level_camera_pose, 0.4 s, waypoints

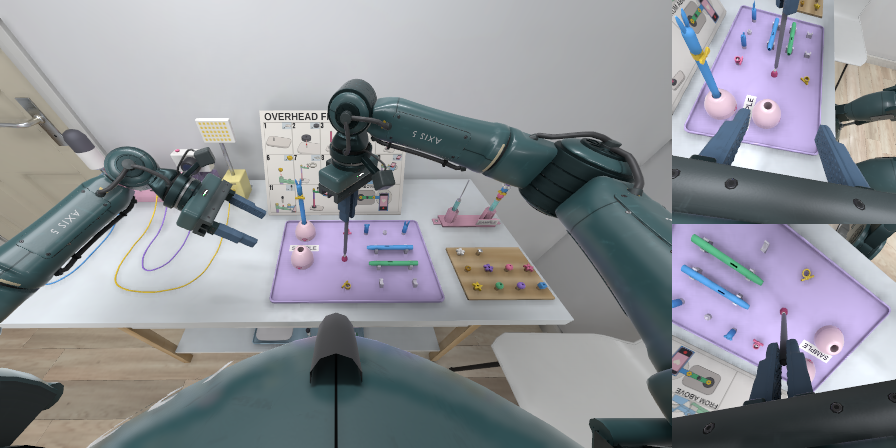R 24 323 345, 0 100 0, -69 0 -73, 8. L -167 334 319, 76 65 1, 0 1 -100, 70. Base. Head 0 46. Camera 493, 0 72 70, 100 0 0
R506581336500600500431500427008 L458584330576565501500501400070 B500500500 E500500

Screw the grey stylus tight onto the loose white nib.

R506583336500600500419500441000
